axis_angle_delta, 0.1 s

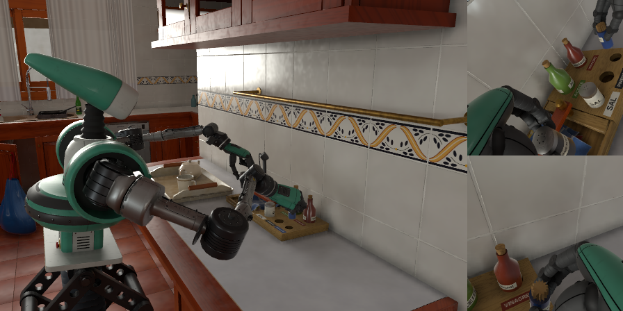R 649 -103 106, 45 43 -78, 73 -69 4, 19, tips 15 28 124, 24 62 125, 7 62 125, -10 42 56, -22 42 51. L 601 166 156, 12 -10 -99, -79 59 -16, 24, tips 15 -26 125, 24 -64 125, 6 -64 125, -10 -43 56, -22 -42 51. Base. Camera -87 -1137 591, 43 87 -23, 90 -45 -1

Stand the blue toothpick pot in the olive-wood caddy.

right position: -0.5 0.5 -0.9; rotation: 0.31 0.39 0.86 0.9; gripper: 0.5; thumb: 0.1 1.2 -0.3; index: -0.1 -0.7 -0.2; middle: 0.0 -0.6 -0.2; ring: 0.0 0.0 0.0; little: 0.0 0.0 0.0
left position: 0.0 0.0 0.0; gripper: 0.9; thumb: 0.2 -2.2 -0.7; index: -0.2 1.2 -0.3; middle: 0.1 0.9 -0.3; ring: 0.0 0.1 0.0; little: 0.0 0.0 0.0
base: 0.0 0.0 0.0
